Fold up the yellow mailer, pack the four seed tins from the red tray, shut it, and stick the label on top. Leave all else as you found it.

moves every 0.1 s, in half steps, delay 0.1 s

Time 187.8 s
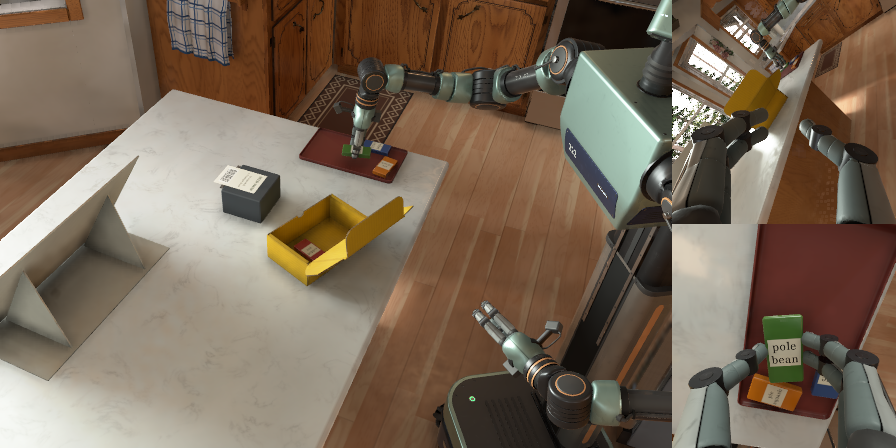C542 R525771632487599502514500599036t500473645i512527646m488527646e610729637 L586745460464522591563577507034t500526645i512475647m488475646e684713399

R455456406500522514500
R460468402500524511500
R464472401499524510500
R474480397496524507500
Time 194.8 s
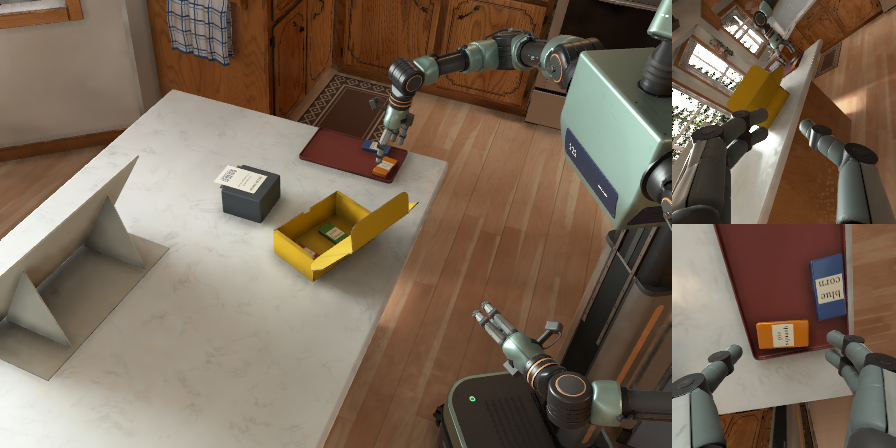C542 R549771628491599505550500587092t500445645i512554647m488554647e627707658 L586745460464522591563577507034t500526645i512475647m488475646e683713399

R493556507t500501500
R496542504t500507501i500494500m500494500
R501524501t500500501i500499500m500499500
R501518501t500506500i500493501m500494500
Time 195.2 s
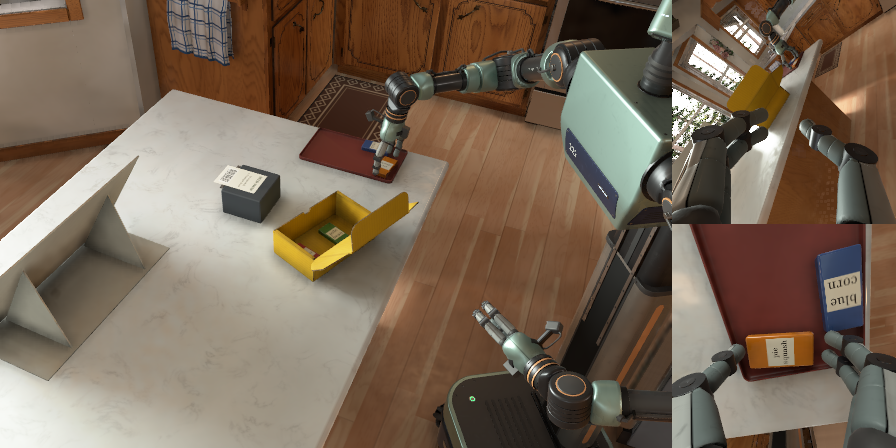C542 R548780629491599507550499587084t500450646i512552646m488549647e628721651 L586745460464521591563577507034t500526645i512475647m488475646e683713399

Rt500498500i500499501m500502500
hold
R501514501i500498502
Rt500503500i500493502m500496500
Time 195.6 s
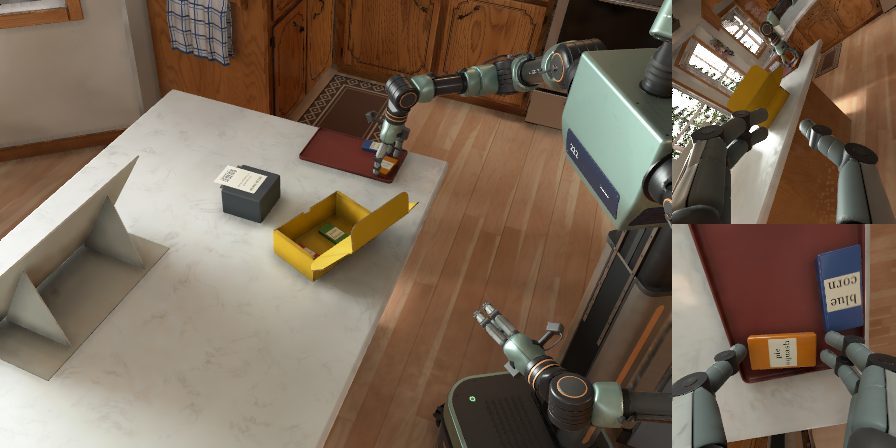C542 R548780629491599508550498587086t500448646i512552645m488550647e628722650 L586745459464521591563577507034t500526645i512475647m488475646e684714399

Rt500505500i500492502
hold
Rm500495500
Rm500495500
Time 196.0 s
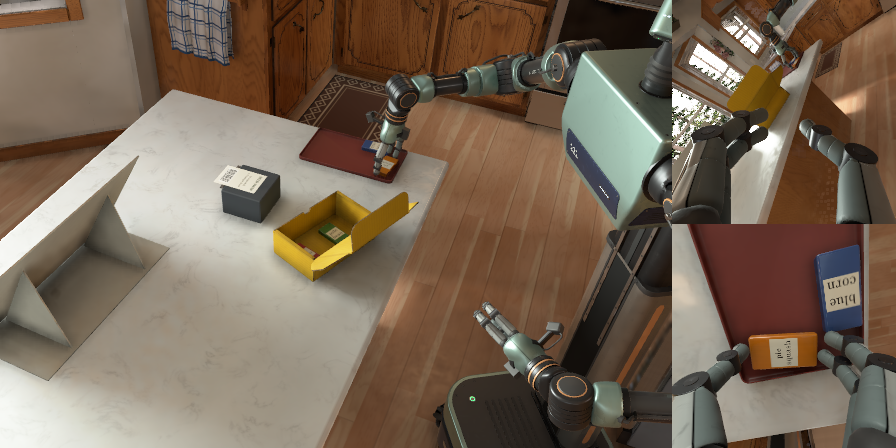C542 R548780629491599508550497587079t500452646i512551645m488545647e628722650 L586745460464521591563577507034t500526645i512475647m488475646e683713399

Rt500497500m500500499
Rt500502500m500497500
Rt500504500m500497500
Rt500506499i500492501m500495500
Rt500505500i500491501
Rm500495500
Ri500490501m500494500
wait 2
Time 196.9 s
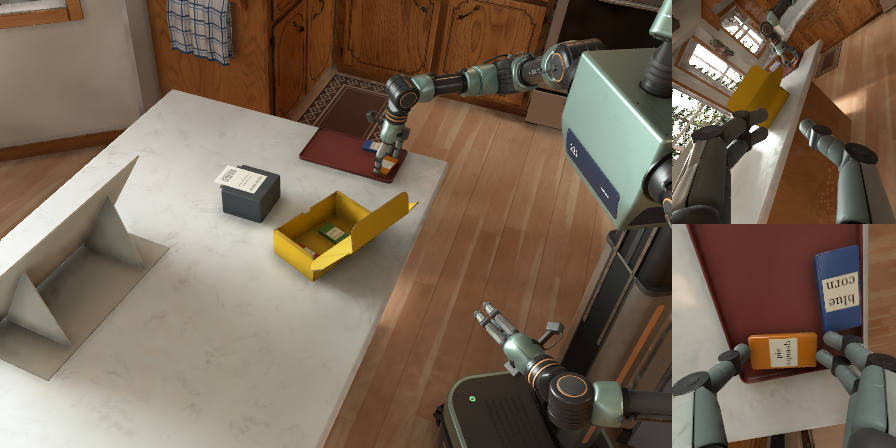C542 R548780630491599508550497587077t500453646i512550645m488544647e628722650 L586745460464521591563577507034t500526645i512475647m488475646e683713399

R500506500
R500496500
R499480499
R496460496t500505500i500496501m500494500
R476442476499502507500t500506499i500495500m500495499
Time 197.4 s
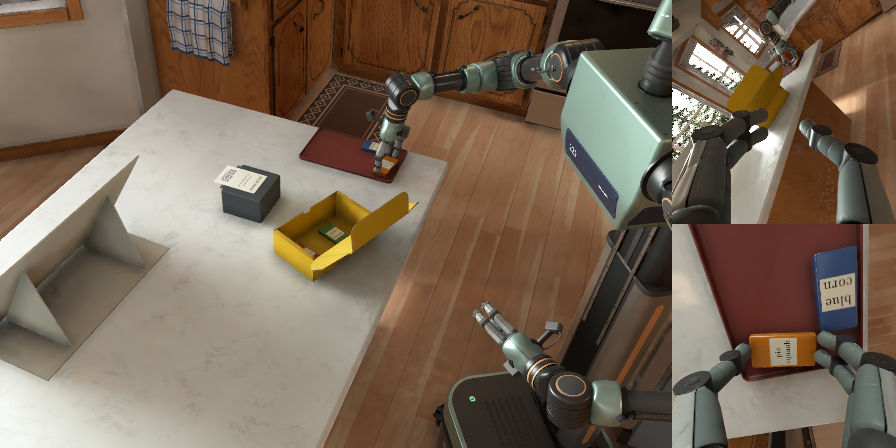C542 R547778629491599506550499587068t500456646i512542646m488540646e627717653 L585745460464522591563577507034t500526645i512475647m488475646e683713399

R452434452501506513500t500507499i500494500m500496500
R448452447503508511500t500499500i500499500m500503500
R470478470t500497500
hold
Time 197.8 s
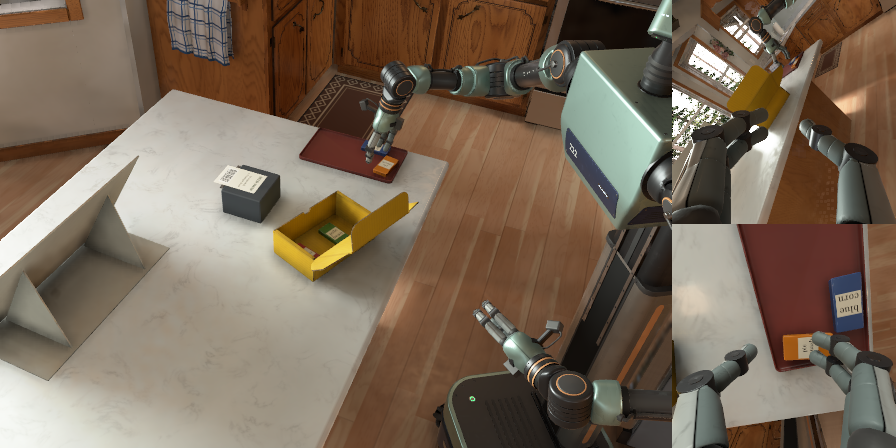C542 R539767622485599507553502585059t500461645i512538646m488537646e621726645 L586745460464522591563577507034t500526645i512475647m488475646e683713399

hold
R518502510499500499500t500499500i500502500m500502500
R530508516499500496500t500491500i500510500m500510500
R534510520497502494500t500488500i500513500m500512500
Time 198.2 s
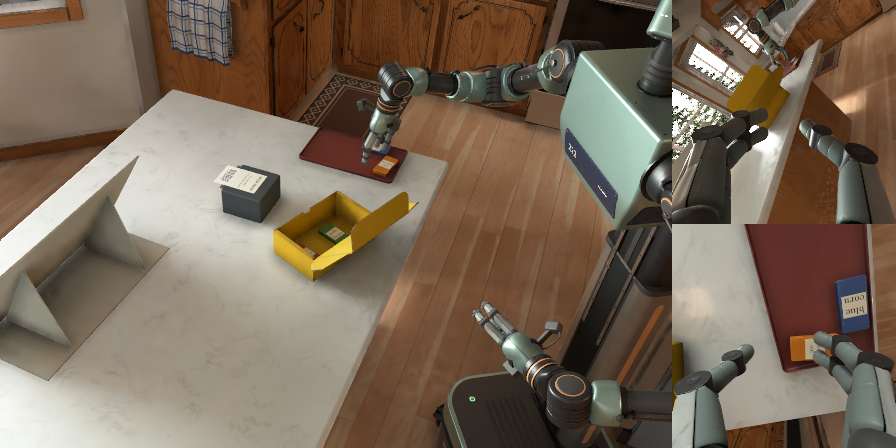C542 R539767621486599507553502585066t500458645i512540646m488541646e621726644 L585745460464522591563577507034t500526645i512475647m488475646e683713399

R535510521497502494500
R535510521497502494500i500506500m500506500
R532510519497500494500
R521506513
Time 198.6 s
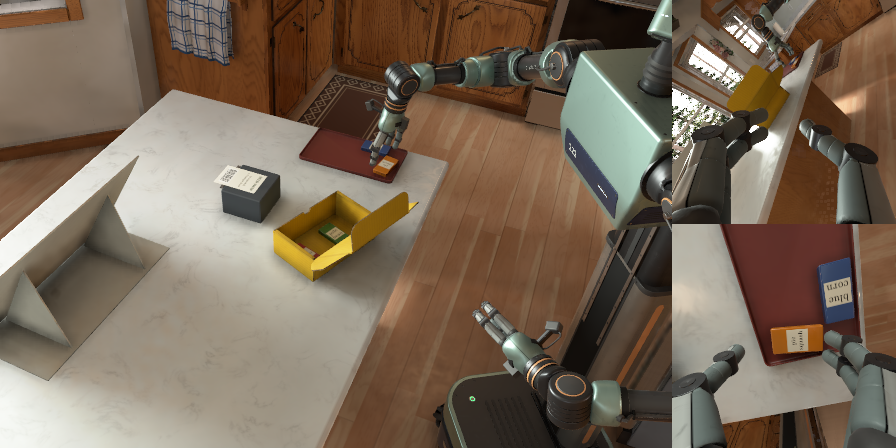C542 R546770626490599506554501584089t500446645i512552646m488552647e625716653 L585745460464522591563577507034t500526645i512475647m488475646e683713399

hold
R503498500
hold
R504502501
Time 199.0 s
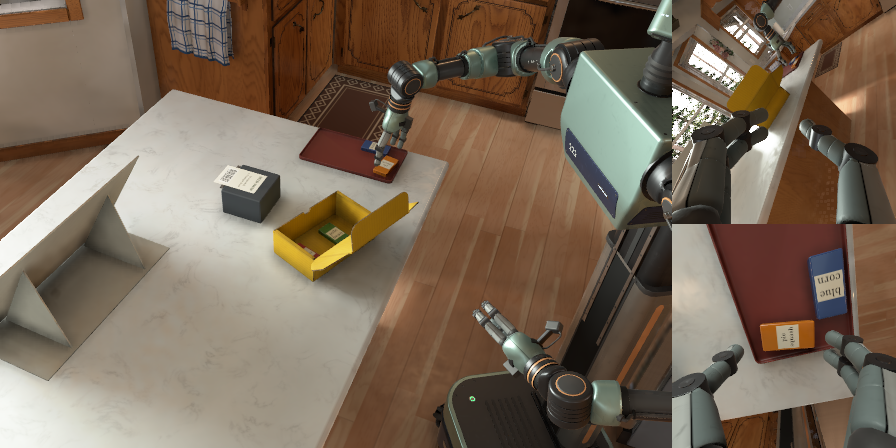C542 R548771627491599505554501584090t500446645i512553647m488553647e627711656 L586745460464522591563577507034t500526645i512475647m488475646e683713399

R508514511500498500500
R511530520500496500500
R508540517
R503542509500498500500
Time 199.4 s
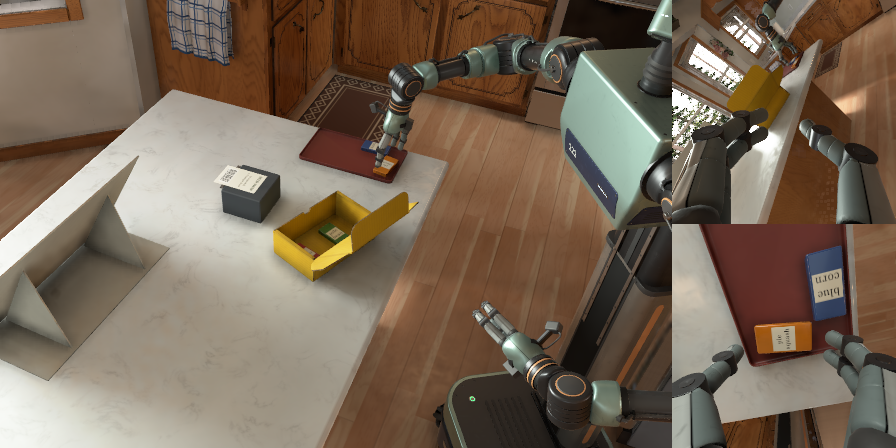C542 R550774629491599505553500585090t500446645i512553647m488553647e628710657 L585745460464522591563577507034t500526645i512475647m488475646e683713399

R500534503
R499522501
R500510500
hold
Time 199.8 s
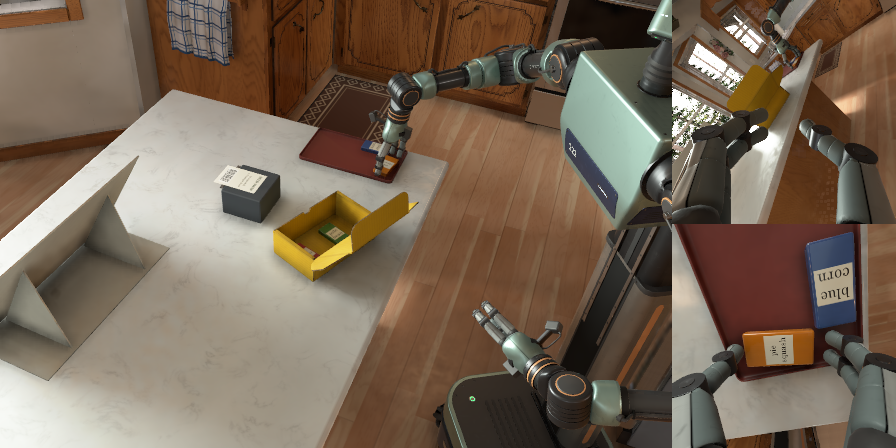C542 R549781630491600505552500585090t500446645i512553647m488553647e630717653 L585745460464522591563577507034t500526645i512475647m488475646e683713399

hold
Rt500509500i500496500m500496500
Ri500488500m500488500
Ri500488500m500488500
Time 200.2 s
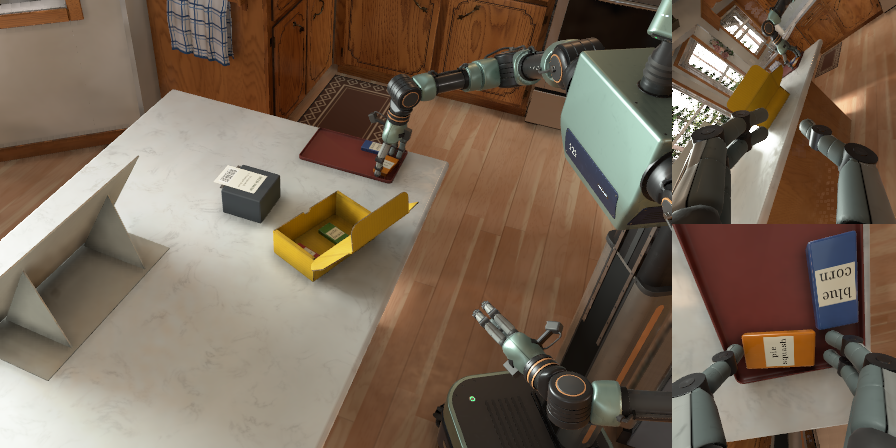C542 R549782630491599505552500585089t500447645i512553647m488553647e630718653 L586745460464522591563577507034t500526645i512475647m488475646e683713399

Rt500507500i500495500m500489500
Rt500497500i500499500m500500501
Rt500508500i500493500m500494500
Rt500519499i500484499m500486499
R501500501t500528497i500479498m500479498
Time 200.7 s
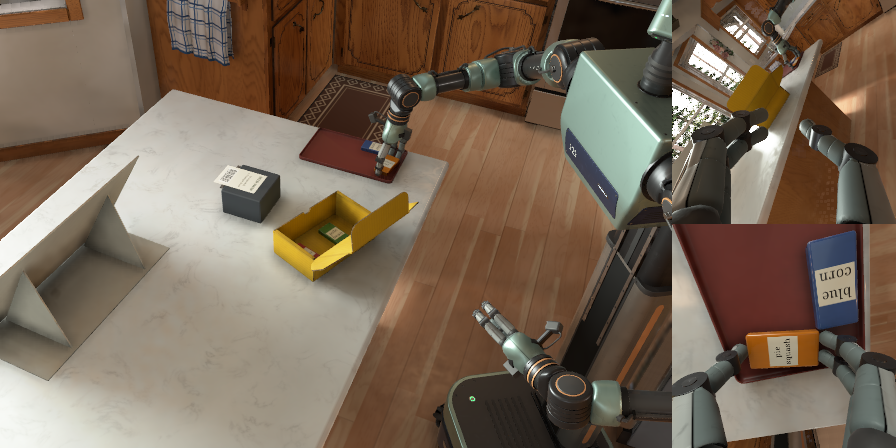C542 R549782630491599505552500585078t500451645i512546647m488546647e630718653 L586745460464522591563577507034t500526645i512475647m488475646e683713399

hold
Rt500529495i500476497m500477497
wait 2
R501492501t500528495
R501482501
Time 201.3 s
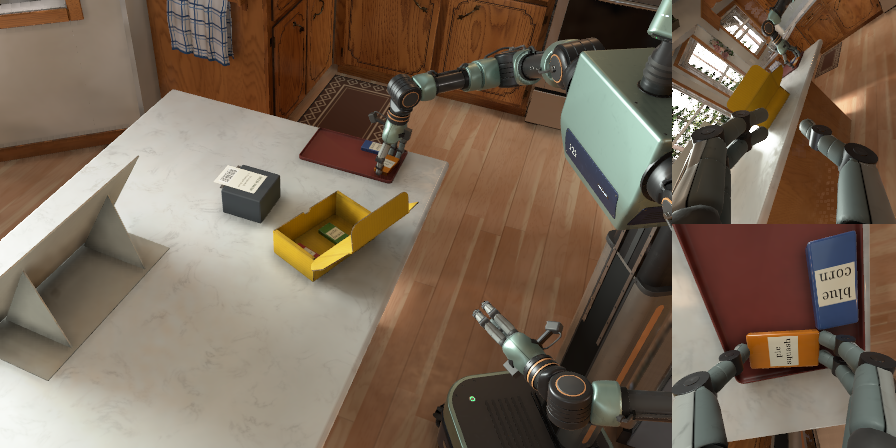C542 R549782630491599505552500585074t500454646i512545647m488545646e630718653 L586745460464522591563577507034t500526645i512475647m488475646e683713399

R503466500
R499454496501500501500
R473442476501502507500
R448436453503506511500
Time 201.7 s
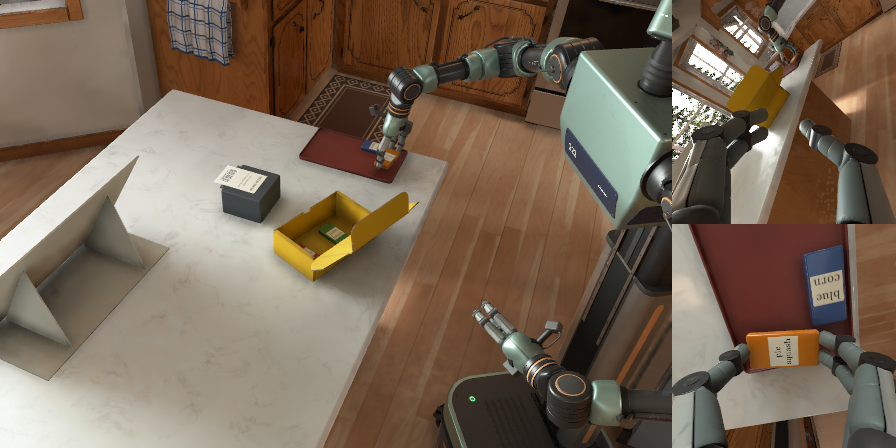C542 R549775630490599506552500585074t500454646i512545647m488545646e628712656 L586745460464522591563577507034t500526645i512475647m488475646e683713399

R430444434503508514500
R421456423503508514500
R421466417501508513500
R430472415501508510500
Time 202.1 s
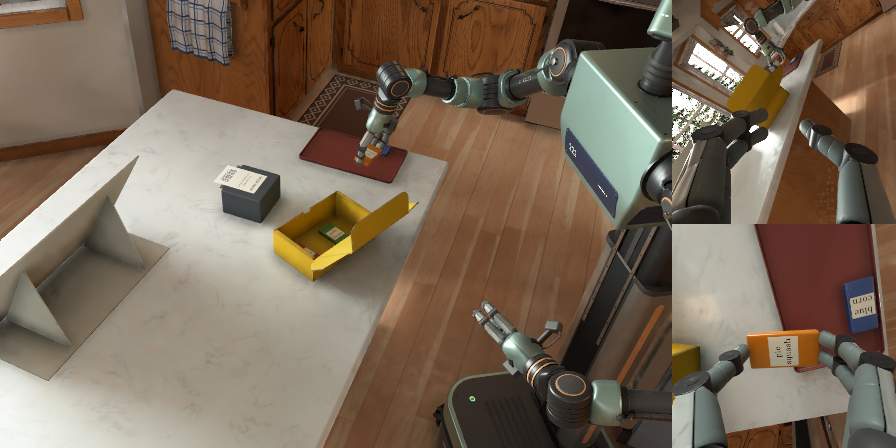C542 R533764616481598508556504582074t500454646i512545647m488545646e617730639 L585745460464522591563577507034t500526645i512475647m488475646e683713399

R434480408499508507500
R441490403497508506500
R443494399496508504500
R444494401497506503500
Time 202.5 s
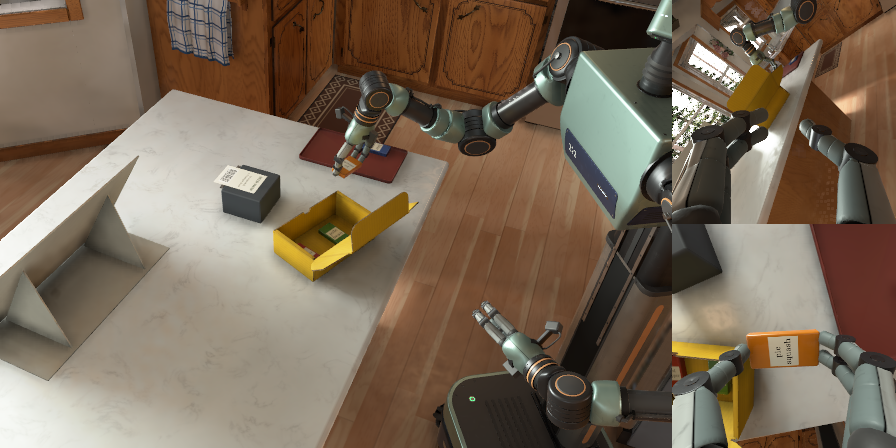C542 R519761596478597507561508579074t500454646i512545647m488545646e602741610 L585745460464522591563577507034t500526645i512475647m488475646e683713399

R448494396497506500500
R454496394497508497500
R461498389497508494500
R467502392499506493500
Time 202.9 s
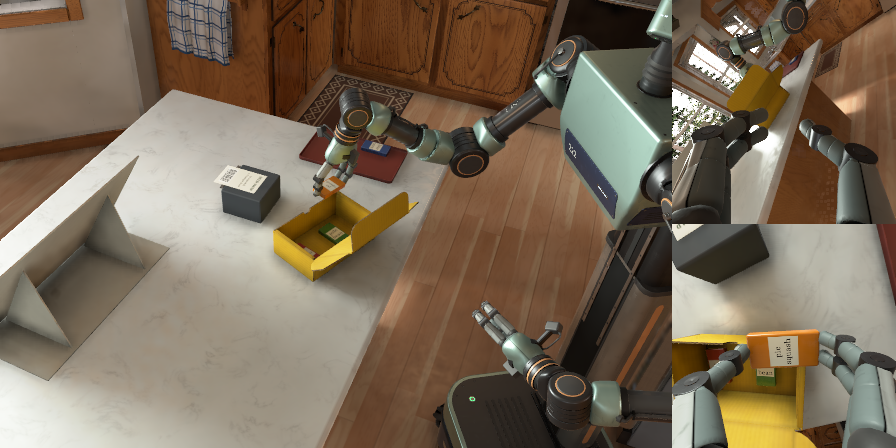C542 R508760574480598506565509575074t500454646i512545647m488545646e591738585 L585745460464522591563577507034t500526645i512475647m488475646e684713399

R470512395497506491500
R474530405499506490500
R483564440500504489500
R493590473500502489500
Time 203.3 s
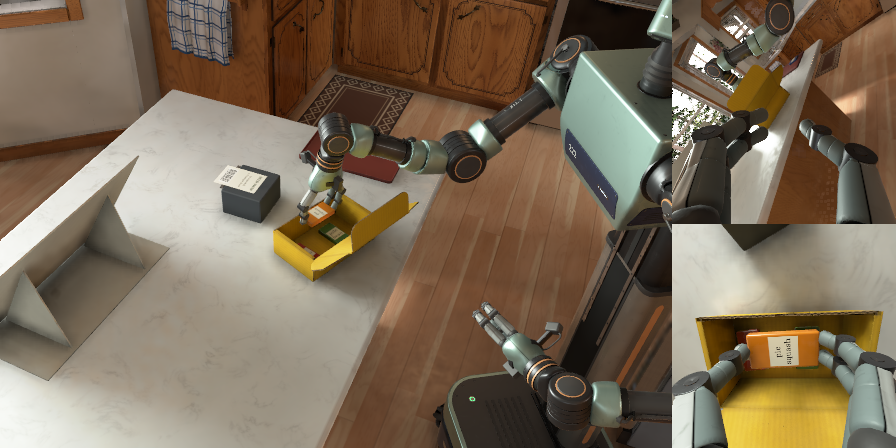C542 R501765552487599506569504572074t500454646i512545647m488545646e584729568 L585745460464521591563577507034t500526645i512475647m488475646e684713399

R501574499
R503542506500500497500
R501514504
hold
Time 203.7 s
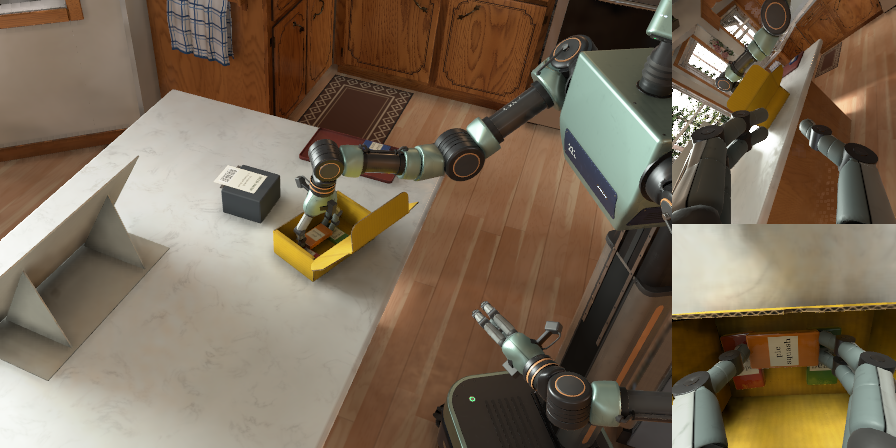C542 R501779551493599507569500572074t500454646i512545647m488545646e583727566 L585745460464522591563577507034t500526645i512475647m488475646e684713399

hold
hold
R503498503
hold
Rt500514499i500488499m500488499
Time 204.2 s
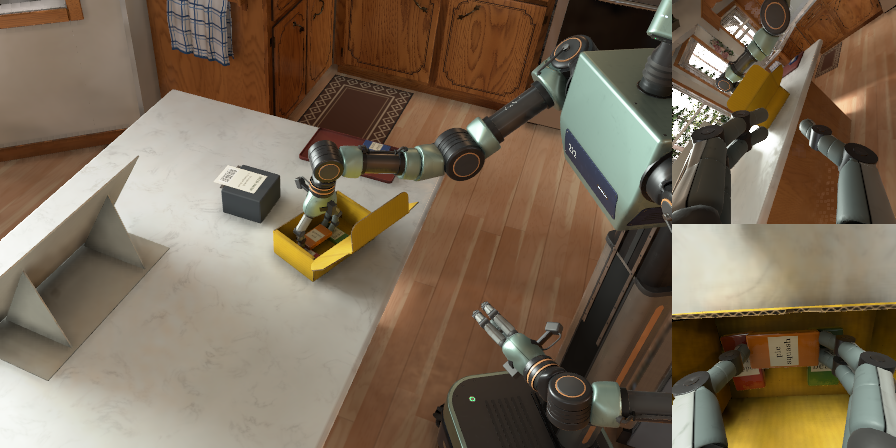C542 R501779551492599507569500572074t500454646i512545647m488545646e582726566 L585745460464522591563577507034t500526645i512475647m488475646e684713399

Rt500501500i500500501m500500501
Rt500499500i500502500m500502500
Rt500498500i500503500m500503500
Rt500497500i500503500m500503500
Rt500492500i500508500m500508500
Rt500492500i500508500m500508500
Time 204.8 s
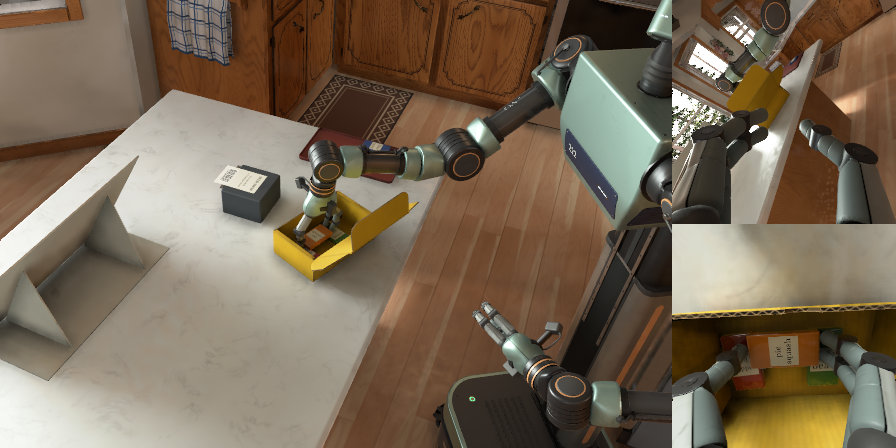C542 R501779551492599507569500572081t500450646i512548647m488548647e582726566 L585745460464522591563577507034t500526645i512475647m488475646e684713399

Rt500494500
hold
hold
hold
hold
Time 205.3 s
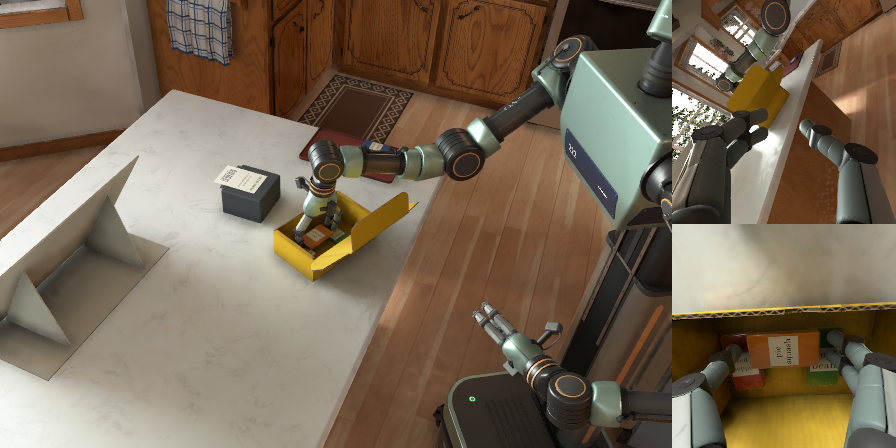C542 R501779551492599507569500572095t500443646i512555647m488555647e582726566 L585745460464522591563577507034t500526645i512475647m488475646e684713399

R503496503
R503492503
R501478501
R501456501
R503434511500496506500
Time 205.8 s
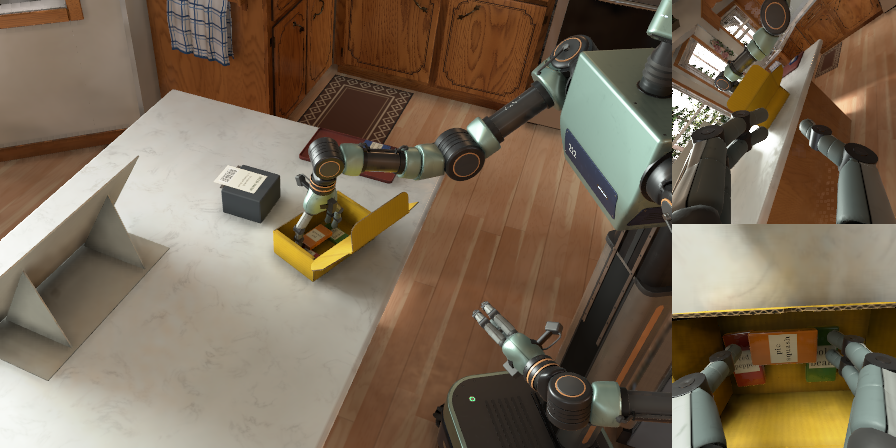C542 R501776551492599507569500572095t500443646i512555647m488555647e582726566 L585745460464522591563577507034t500526645i512475647m488475646e684713399

R507416527498490516500
R511424554500476520500
R515456586504462516500
R516486608507452510500
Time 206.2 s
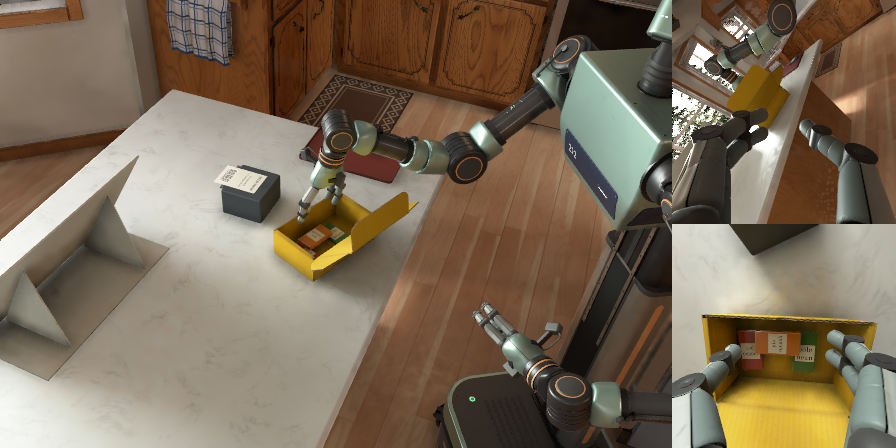C542 R502761558481598505560507580095t500443646i512555647m488555647e585730569 L585745460464521591563577507034t500526645i512475647m488475646e684713399

R515496615508448509500
R515498612511450509500
R516498610511450509500
R522498608511448506500
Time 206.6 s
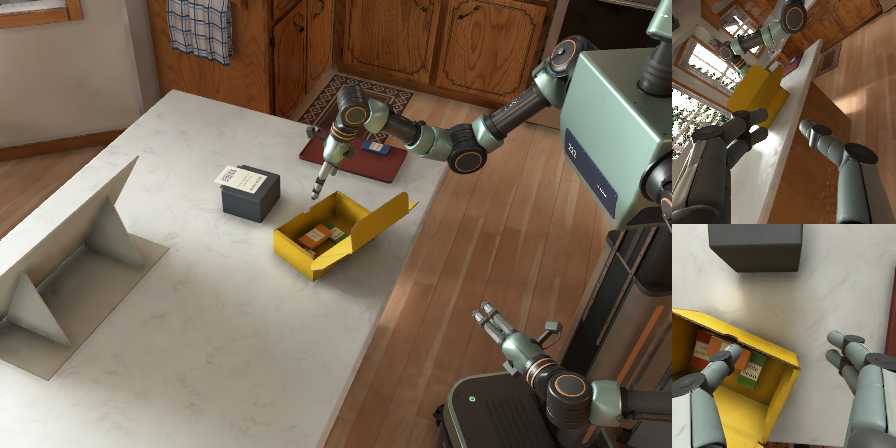C542 R505760584472596503522503598095t500443646i512555647m488555647e592739593 L585745460464522591563577507034t500526645i512475647m488475646e684713399

R529498606510448501500
R536502602510448499500
R540504601511448497500
R543504595511450494500
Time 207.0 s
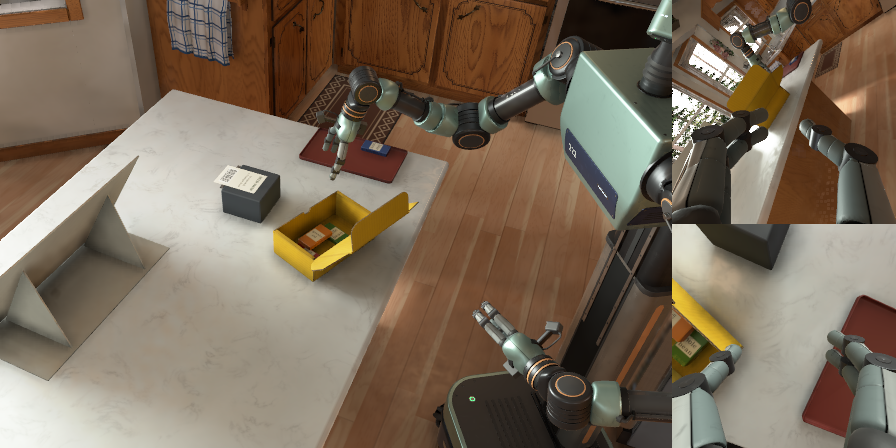C542 R512760605471596500484495598095t500443646i512555647m488555647e601737618 L586745460464522591563577507034t500526645i512475647m488475646e684713399

R545502596513448493500
R546502595511448494500
R547504594510448493500
R550508588509450492500
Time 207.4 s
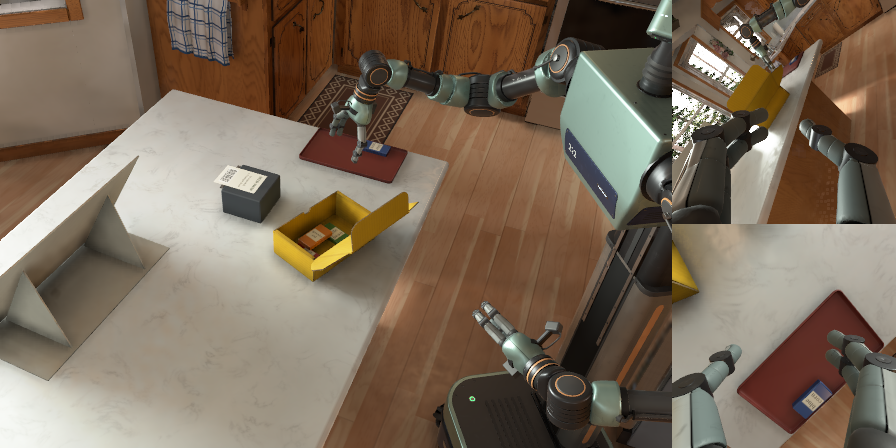C542 R520761623475597499452489587095t500443646i512555647m488555647e609729635 L585745460464522591563577507034t500526645i512475647m488475646e683713399

R553510582504450490500
R559512580501448487500
R560512575500450486500
R562514571499450484500
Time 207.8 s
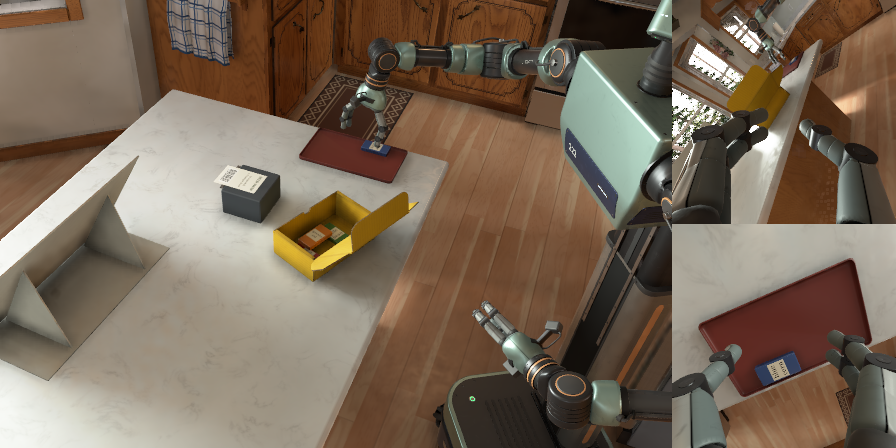C542 R532764640485599494422492562095t500443646i512555647m488555647e619713653 L585745460464522591563577507034t500526645i512475647m488475646e683713399

R560514570497450486500
R548510554499460490500
R525502526500480494500
R508498506
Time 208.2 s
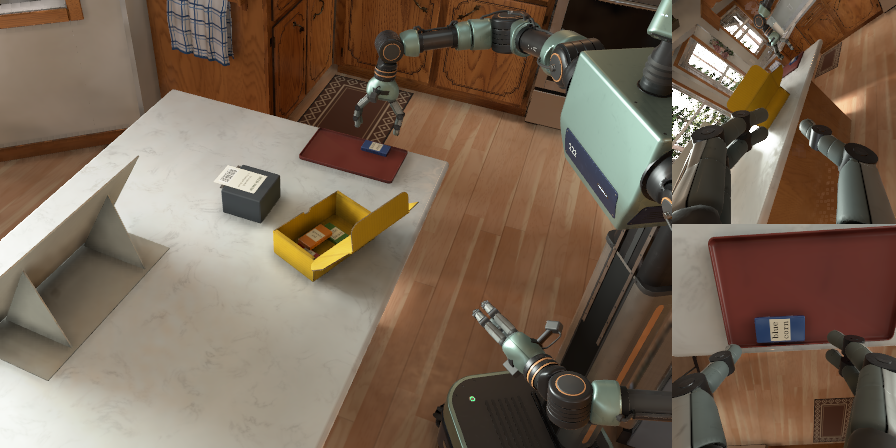C542 R543767653496599490406499535095t500443646i512555647m488555647e624696661 L586745460464522591563577507034t500526645i512475647m488475646e683713399

hold
L501498499
hold
R504502499
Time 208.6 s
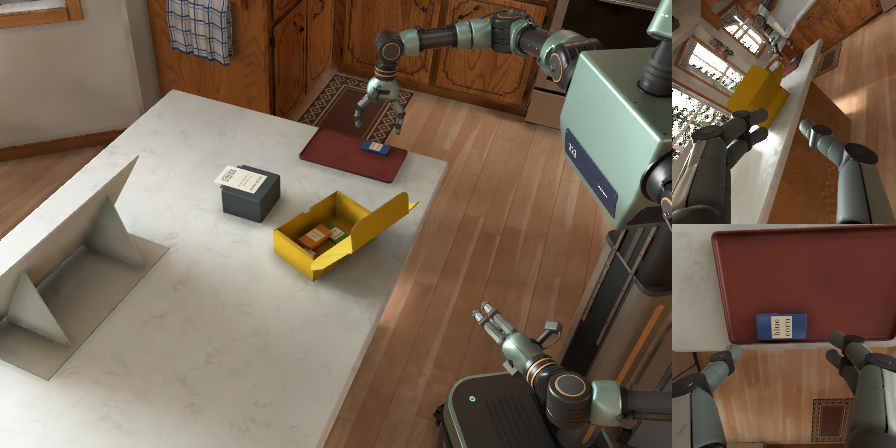C542 R543767653496599490406500535095t500443646i512555647m488555647e624696661 L585745460464522591563577507034t500526645i512475647m488475646e683713399

R500524492500504500500
R497546483500506500500
R496558482500506500500
R496558487
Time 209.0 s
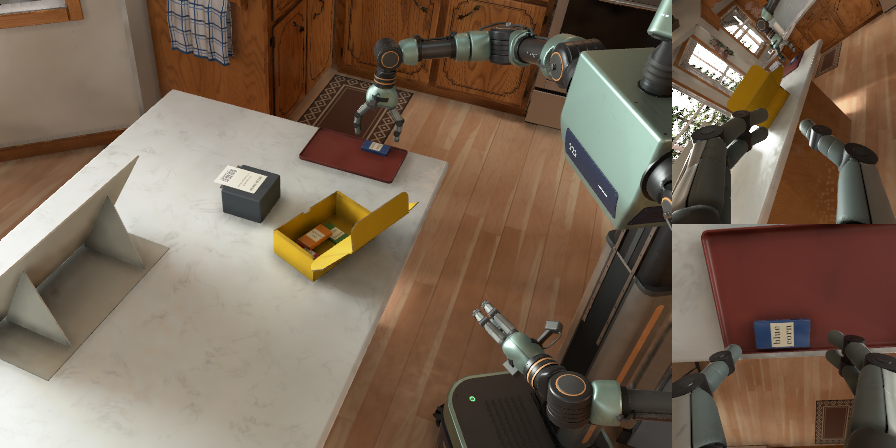C542 R542774651496599490407500538095t500443646i512555647m488555647e624704658 L585745460464522591563577507034t500526645i512475647m488475646e683713399

R499542493
R501524496
R503508497
hold
